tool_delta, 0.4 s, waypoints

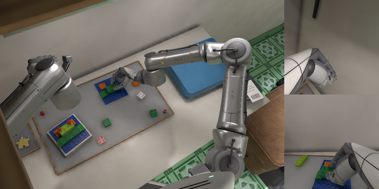R -22 991 575, -61 72 -33, -44 4 90, 6, tips 16 35 134, 17 65 134, 7 49 67, -11 47 60. L -235 687 490, 8 57 82, 99 0 -10, 0, tips 17 -43 133, 19 -56 135, 7 -47 74, -11 -45 66. Camera 1065, 10 88 47, 99 -12 0

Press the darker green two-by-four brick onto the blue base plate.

R489500510502498501494t500505498i500495499m500500500r500500500 L500500500500500500500t500497499i500502499m500500500r500501501
